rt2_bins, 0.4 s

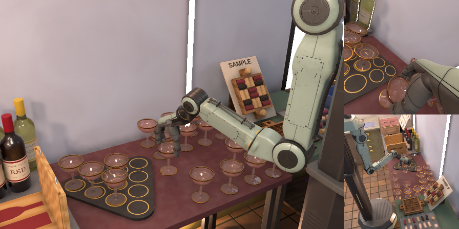R 507 171 893, 0 -1 -100, 100 7 0, 77, tips 20 7 149, 31 104 150, 8 104 150, -13 51 68. Base. Camera -546 779 1638, 77 -45 -45, -50 -87 2

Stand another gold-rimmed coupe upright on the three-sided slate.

0 118 195 129 127 129 80 117 128 128 128 128 128 128 128 128 128 128 128 128 128 128 128
